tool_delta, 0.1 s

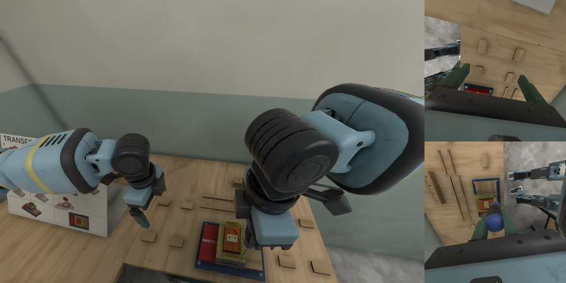R 82 317 126, 1 100 -1, 0 -1 -100, 29. L -175 433 244, 0 100 0, 15 0 99, 106. Head 0 38. Camera 564, 0 62 79, 100 0 0

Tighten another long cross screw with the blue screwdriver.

R500500499500500443471 L500500500
